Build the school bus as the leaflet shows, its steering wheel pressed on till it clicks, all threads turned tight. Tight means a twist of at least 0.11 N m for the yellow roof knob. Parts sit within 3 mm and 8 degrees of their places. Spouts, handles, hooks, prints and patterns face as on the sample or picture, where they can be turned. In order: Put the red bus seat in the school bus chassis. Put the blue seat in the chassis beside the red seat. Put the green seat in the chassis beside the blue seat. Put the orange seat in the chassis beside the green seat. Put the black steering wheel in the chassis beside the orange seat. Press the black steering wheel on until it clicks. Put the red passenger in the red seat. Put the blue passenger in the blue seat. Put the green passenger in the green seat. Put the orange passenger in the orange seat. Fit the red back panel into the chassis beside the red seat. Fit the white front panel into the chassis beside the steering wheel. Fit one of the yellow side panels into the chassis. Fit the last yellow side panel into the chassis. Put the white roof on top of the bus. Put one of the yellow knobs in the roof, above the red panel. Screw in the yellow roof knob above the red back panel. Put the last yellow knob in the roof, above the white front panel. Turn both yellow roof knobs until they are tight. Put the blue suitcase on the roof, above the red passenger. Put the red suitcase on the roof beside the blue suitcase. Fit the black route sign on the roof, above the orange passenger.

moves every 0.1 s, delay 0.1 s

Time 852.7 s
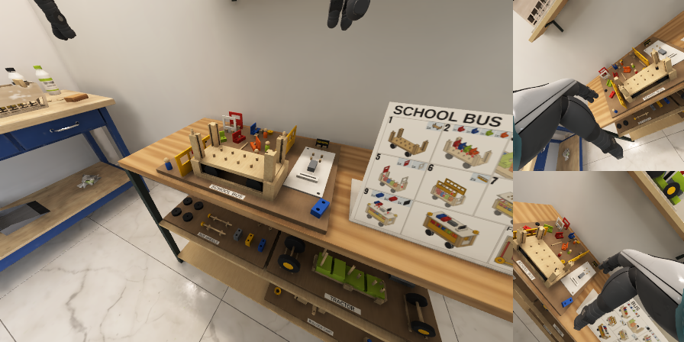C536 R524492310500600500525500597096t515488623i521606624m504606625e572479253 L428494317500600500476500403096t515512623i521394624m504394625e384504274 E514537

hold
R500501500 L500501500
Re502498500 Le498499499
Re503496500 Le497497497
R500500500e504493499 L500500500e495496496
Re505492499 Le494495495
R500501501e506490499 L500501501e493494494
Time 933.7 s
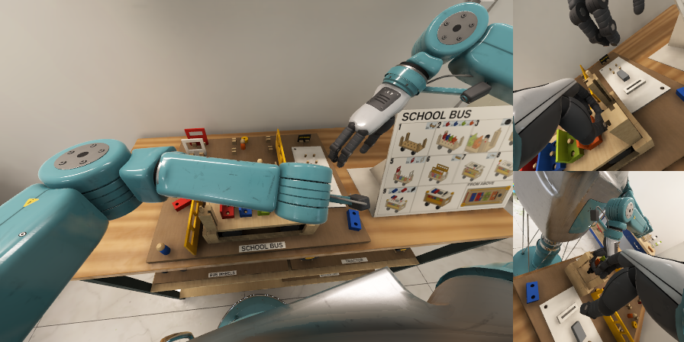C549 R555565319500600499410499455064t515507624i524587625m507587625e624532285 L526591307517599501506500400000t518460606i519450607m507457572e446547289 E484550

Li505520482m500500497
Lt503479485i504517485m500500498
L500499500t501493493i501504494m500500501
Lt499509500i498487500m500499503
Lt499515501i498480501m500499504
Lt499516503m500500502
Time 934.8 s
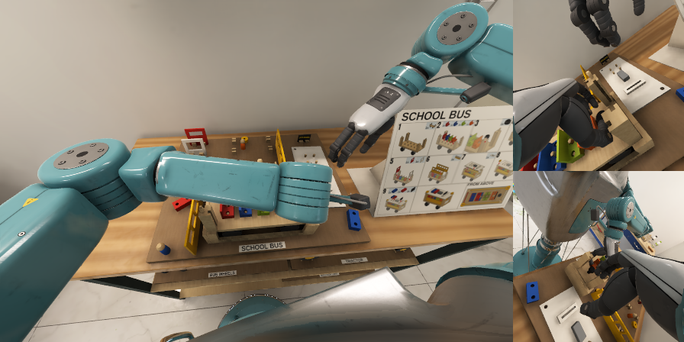C549 R555565319500600499410499455064t515507624i524587625m507587625e624532285 L526591307517599501506500400018t517476607i517430608m506457574e446547289 E484550

L500509500
L500509500
L500508500
hold
hold
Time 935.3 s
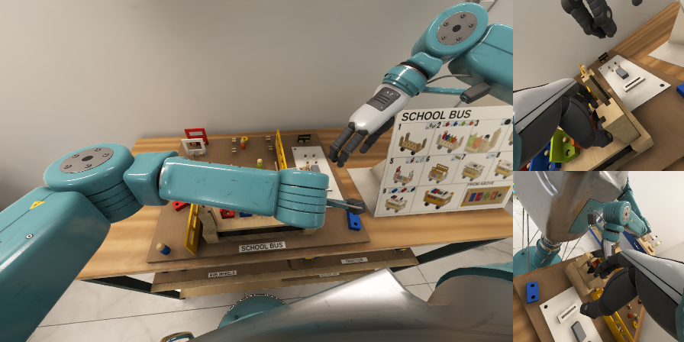C549 R555565319500600499410499455064t515507624i524587625m507587625e624532285 L526594307517599501506500400017t517476606i517431608m506456574e446549288 E484550

hold
Lt500495500i500505500
hold
Li500505500
Lt500502500i501505500
Li500501500
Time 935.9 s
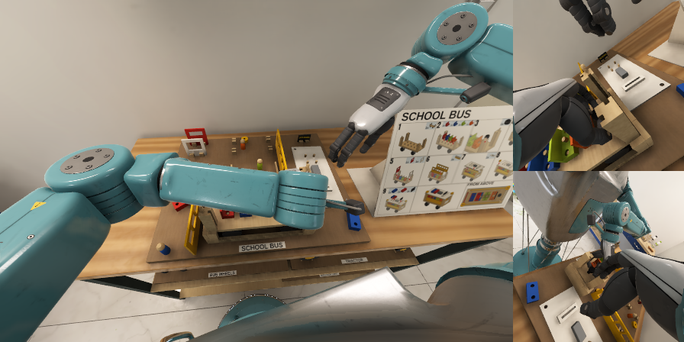C549 R555565319500600499410499455064t515507624i524587625m507587625e624532285 L526595307517599501506500400011t517472607i517435608m506456574e446549288 E484550

Lt500500499i500502498m500500499
Lt500498499i500502498m500500497
Lt500497499i500503498
Lm500500497
L500499500m500500497
L500498500i500503499m500500497
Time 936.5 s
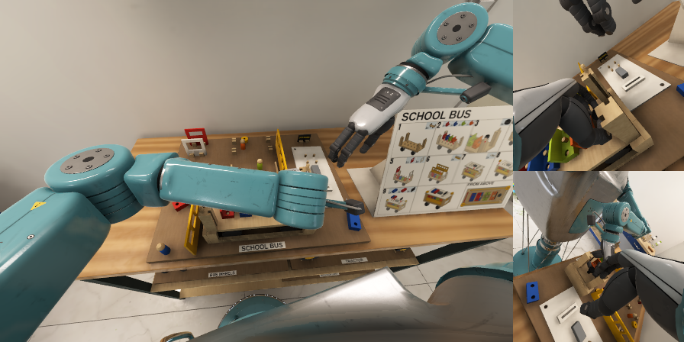C549 R555565319500600499410499455064t515507624i524587625m507587625e624532285 L526595308517599501506500400011t517472606i518437607m506456571e446549288 E484550

Lm500500497
L500498500m500500497e500495501
hold
hold
hold
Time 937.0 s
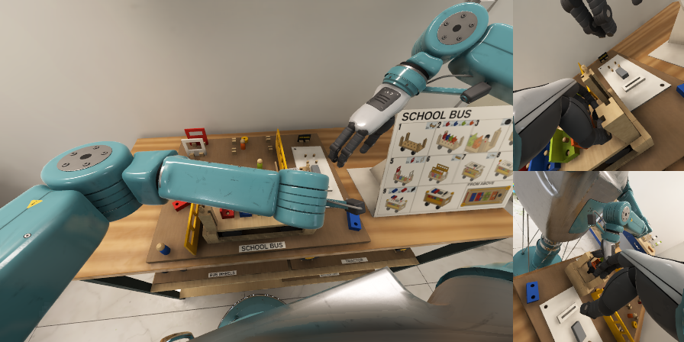C549 R555565319500600499410499455064t515507624i524587625m507587625e624532285 L526594307517599501506500400011t517472606i518437608m506456567e446548289 E484550

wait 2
Rt500505500i500494500m500494500 L500498500i500502500
Ri500490500m500490500 Lt501500500i500501500
Rt500505500i500495500m500495500 Lt500501500i500499500
Rt500504500i500495500m500495500 Lt500502500i500498499
Rt500504500 Lt499503500i500498499
Rt500504500 Lt499503500i499497499
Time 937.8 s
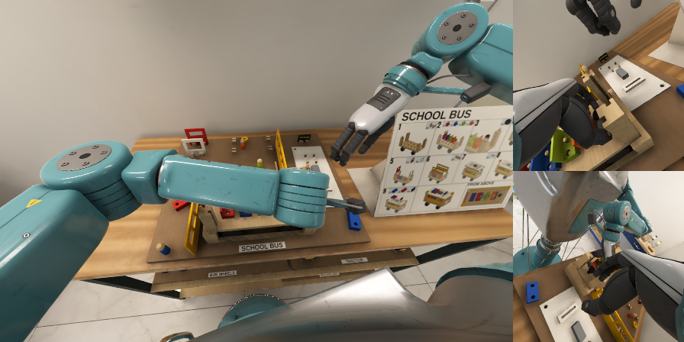C549 R555565319500600499410499455051t515512624i524579625m507579625e624532285 L526594308517599501506500400012t517473607i517435608m506456566e446548289 E484550

Rt500501500 L500499500i499496500m500500501
Rt500506499i500496499m500496499 L500498500t500501500m500500504
Rt500501500i500499500m500499500 L500492500i500498500m500500506
Rt500507500i500497500m500497500 L500485500i500499500m500500506
Rt500499500i500502500m500502500 L497475501e498482502
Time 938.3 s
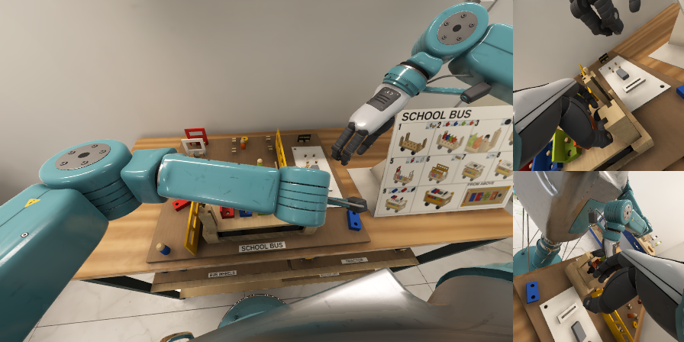C549 R555565319500600499410499455041t515518624i524575625m507575625e624532285 L526592308517599501506500400018t517476606i517431608m506456570e446547289 E484550

R499499500500501500500t500499500 L493466502m500500502e493466503
R494496501500505500500i500502500m500502500 L484460504500501501500e484451501
R487492503500510500500 L476459506500502502500e476446497
R477493506500517500500 L468461508500503502500e468451492
R468498508500525501500 L462466508499503502500e461467490
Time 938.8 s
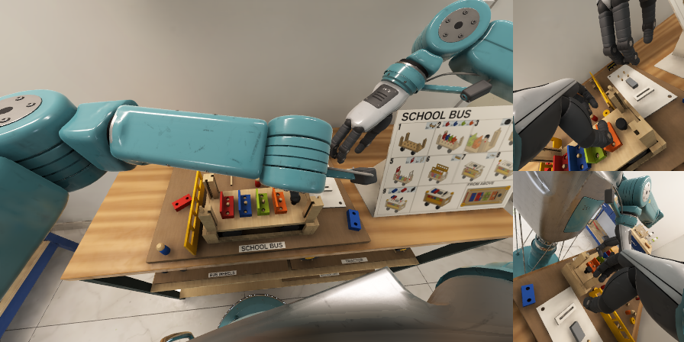C549 R552563320500600499407499462043t515518624i524576625m507576625e623532286 L520575309515599501504500400018t517476606i517430608m506457574e440528289 E484550

R462502509500529501500 L457472510499503503500
R461505510500530502500 L454477511500503503500
R461507510500530502500 L453481512500504503500
R461510509500530501500e487494517 L452484511500504504500
R460514509501530501500e484493520 L451487511500504504500
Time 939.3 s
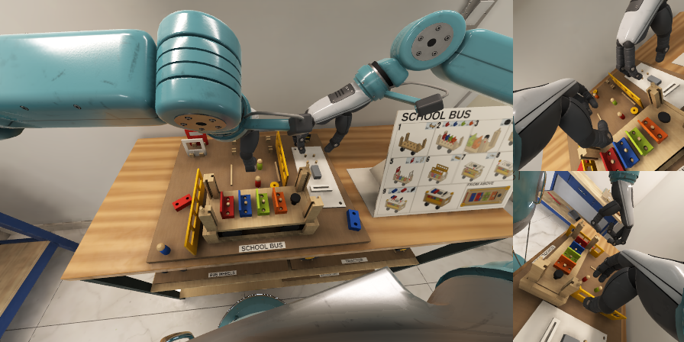C549 R533565325498600499401498512044t515518624i524576625m507576625e620531291 L497560315511599500498500400018t517476606i517430608m506457574e418518283 E484550

R461517510501531501500e478493524 L450489512500504503500
R461523510501531501500 L450492512500504503500
R461529509501530502500 L450494511500504504500
R465535508501526502500 L452496511500503504500
R471540507501522501500 L455497511500503503500e475503478
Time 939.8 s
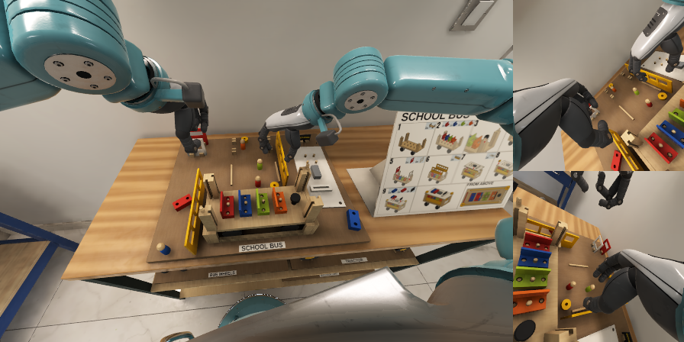C549 R513575330497600501422497562044t515518624i524576625m507576625e606528306 L470555321505600500490500400018t517476606i517430608m506457574e397519272 E484550

R480540505501516500500 L461499509500503503500
R488536503501510500500e479517512 L467501508500503502500
R494528502501505501500e489513505 L476502506500502502500
R498522500 L484503504
R500513500 L492503502
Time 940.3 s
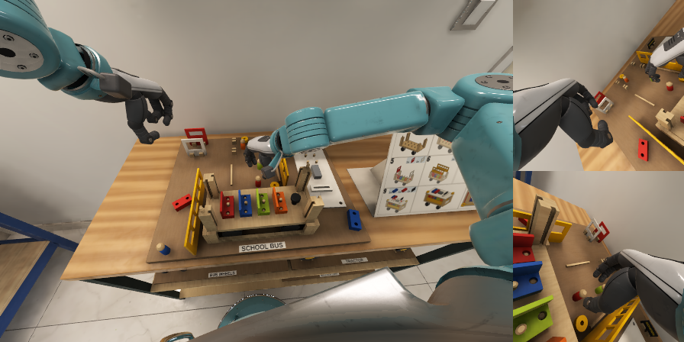C549 R503594333497600503440496580044t515518624i524576625m507576625e592536315 L451554326500600499485500401018t517476606i517430608m506457574e387521262 E484550

hold
hold
hold
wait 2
R500507501500501499500t500503500i500498500m500498500
R501515501t500505500i500496500m500495500
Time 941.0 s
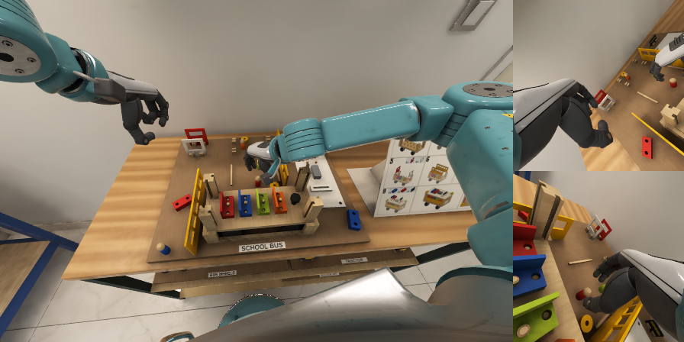C549 R503597333496600503440495580044t515518624i524576625m507576625e592538315 L449555326500600500485500401018t517476606i517430608m506457574e386522261 E484550

R501517500i500496500
R500515500t500504500i500496500m500495500
R500511500t500503500i500496500m500495500
R500509500500500499500t500503500i500496500
Rt500503500i500496500m500495500
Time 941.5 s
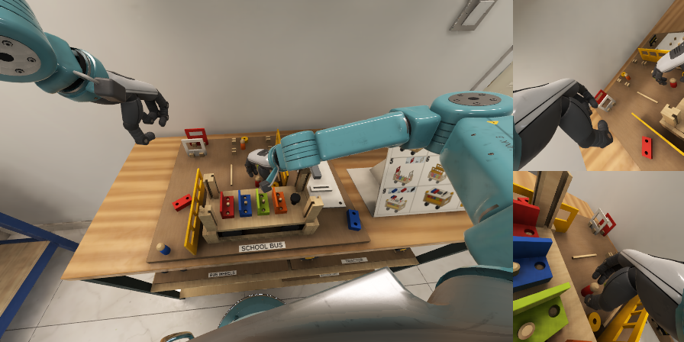C549 R503605333497600503441496581032t515523624i524571625m507570625e591543315 L449555326500600500485500401018t517476606i517430608m506457574e386522261 E484550

Rt500504500i500496500m500495500
Rt500504500i500496500
Rt500504500i500496500m500495500
R500500500t500504500i500496500m500495500
Rt500504500i500496500m500495500
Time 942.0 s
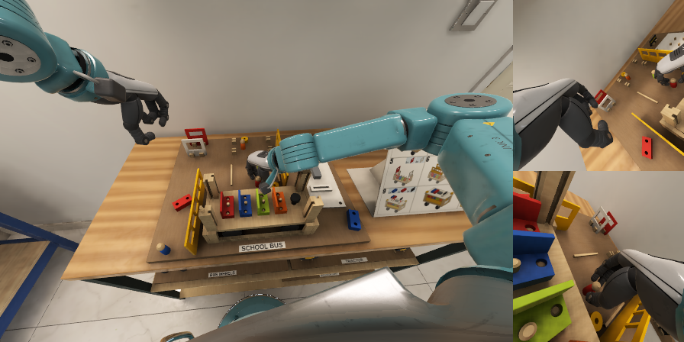C549 R503606333498600503441496581020t516528624i524565625m507563625e591543315 L449555326500600500485500401018t517476606i517430608m506457574e386522261 E484550

Rt500504500i500496500m500495500
Rt499504500i500496500m500497500
Rt499504500i500496500
Rt499500500i500498500
Rt501503499m500498499
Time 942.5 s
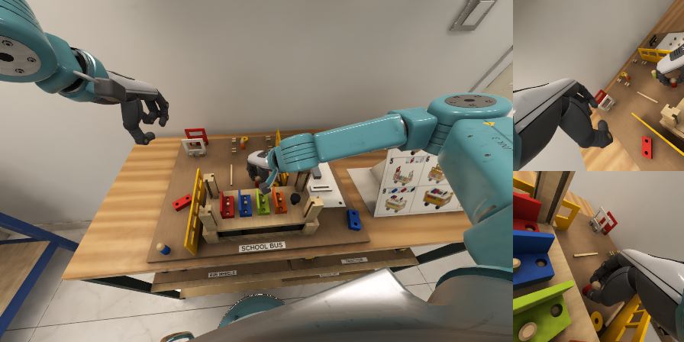C549 R503606333498600503441496581010t515533625i524559625m507557625e591543315 L449555326500600500485500401018t517476606i517430608m506457574e386522261 E484550

R500496500t501507498i499498499m500496498
R500488500
R499477499500501500500t501508498i499497499m499495498
R498469497500503500500e498482502
R496463493500506500500i499496499e492477504
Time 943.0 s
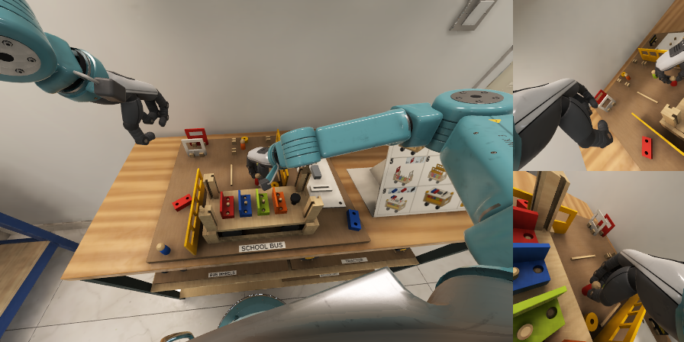C549 R503601333498600503442496581008t516534624i524558625m507557625e591541315 L449555326500600500485500401018t517476606i517430608m506457574e386522261 E484550

R492458487500510500500e483475507
R489459482500514500500
R486466480500517500500t500509497i499495498
R486475479500518499500m500495498
R486482478500518499500
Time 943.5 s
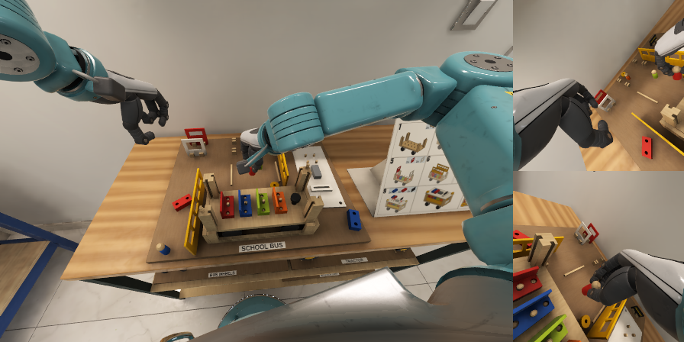C549 R498580326498600504459496591007t516535624i523558625m506556625e581529319 L449555326500600500485499401018t517476606i517430608m506457574e386522261 E484550

R485486478500518500500e454482504
R485490478500518500500e453479500
R486494478500519500500e454475496
R486498478499519500500e456476493
R486501479499518500500e456481490
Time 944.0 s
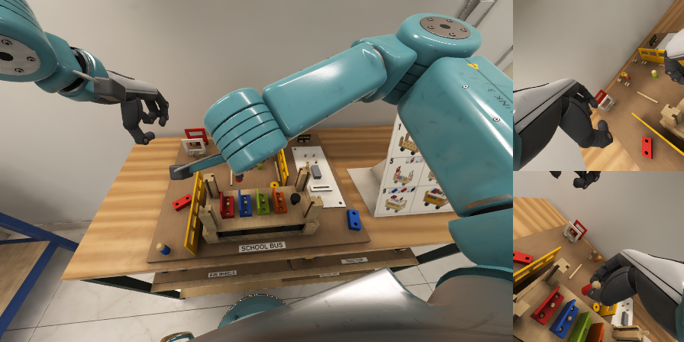C549 R491574314500600504492496600007t516535624i523558625m506556625e557519321 L449555326500600500485500401018t517476606i517430608m506457574e386522261 E484550

R486505479500518500500e458486488
R488509482500515500500e464488488
R492512488500510500500e475489489
R496510494500505500500e487491493
hold
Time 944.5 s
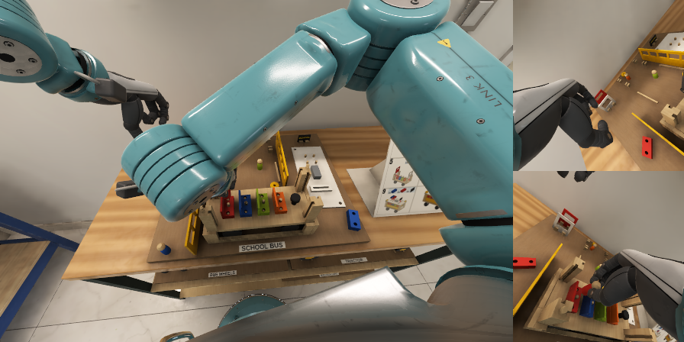C549 R484577304501600504520496598007t516535624i523558625m506556625e537511315 L449555326500600500485500401018t517476606i517430608m506457574e386522262 E484550

hold
hold
hold
hold
R500502499500500499500e497498498
R500503499501500497500e493494495
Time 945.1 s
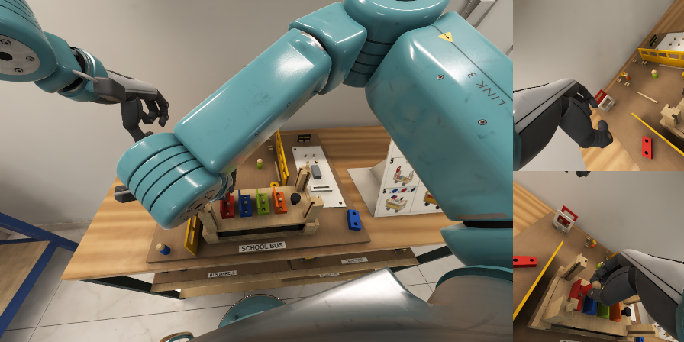C549 R484578304502600504522496598007t516535624i523558625m506556625e536510314 L449555326500600500485500401018t517476606i517430608m506457574e386522261 E484550

R499503499501500496500e490493493
R499504499501500496500e489493492
R500508499
R500511500
R499510500t499508498
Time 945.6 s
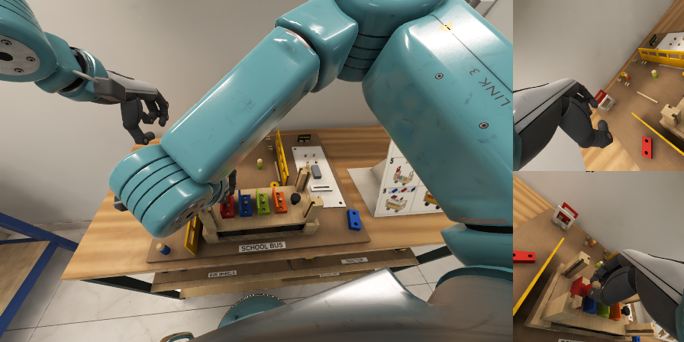C549 R484580303507600505521493597007t516535624i523558625m506556625e532507311 L449555326500600500485499401018t517476606i517430608m506457574e386522261 E484550

R499507500
R500505500
R500505500e499509503
R500505500
R500504500
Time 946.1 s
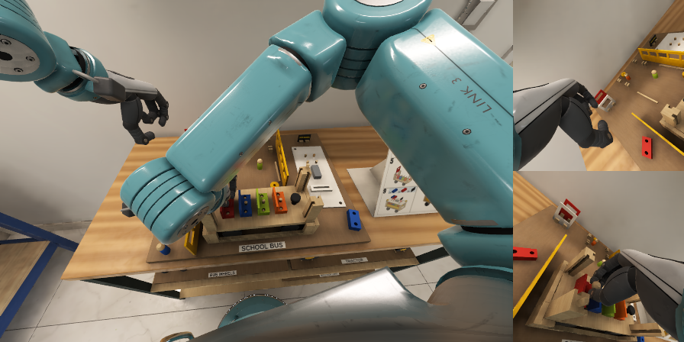C549 R484585303507600505521493597007t515535624i523558625m506556625e531511312 L449555326500600500485500401018t517476606i517430608m506457574e386522261 E484550

hold
hold
R500500500
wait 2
R500499500t500504499i500498500m500497499
Rt500501500i500499500m500499500
Rt500499500i500501500m500501500
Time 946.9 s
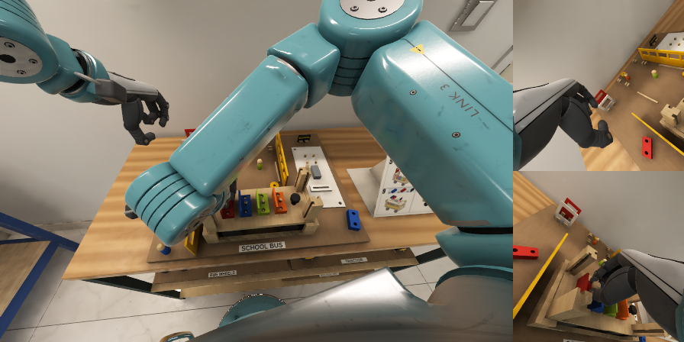C549 R484586303507600505521493597007t515535624i523558625m506556625e531512313 L449555326500600500485500401018t517476606i517430608m506457574e386522261 E484550

Rt500498500i500502500m500502500
Rt500498500i500503500m500503500
Rt500497500i500503500m500503500
R500499500t500492500i500508500m500511500
R500497500t500487500i500513500m500515500
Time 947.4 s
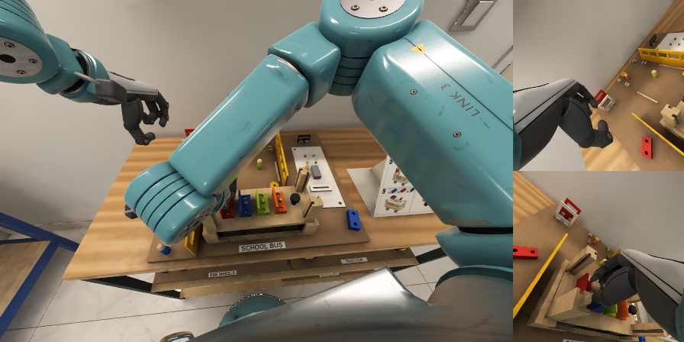C549 R484586303507600505521493597013t515532624i524561625m506559625e531512313 L449555326500600500485500401018t517476606i517430608m506457574e386522261 E484550

R500490500t500487500i500513500m500515500
R500482500e502483493
R500472500e506471489
R498464499500499500500t501499500e508470488
R490465494500496500500e502474486
